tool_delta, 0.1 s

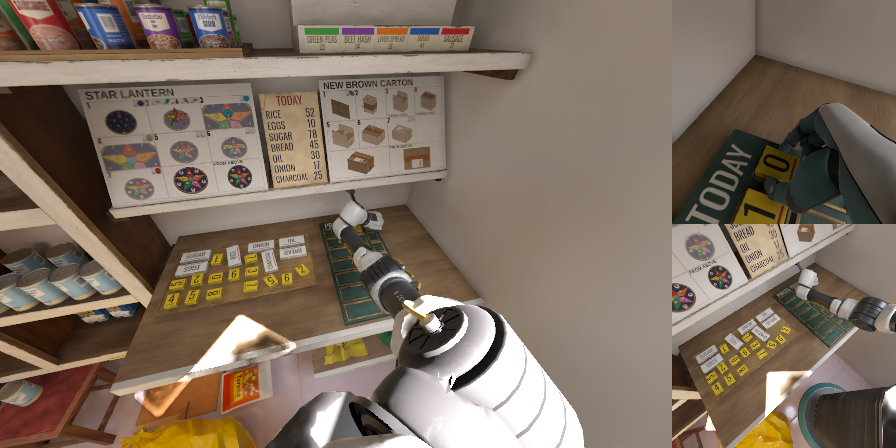R 141 632 738, -9 88 46, 97 -2 22, 19, tips 15 23 124, 15 69 125, 7 45 63, -10 42 56, -22 41 51. Base. Head -45 40. Camera 660, 0 65 76, 100 0 0

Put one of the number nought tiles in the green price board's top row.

R500500501500500500504t500497500i499503500m500499500r500500500l501500500 B500500500
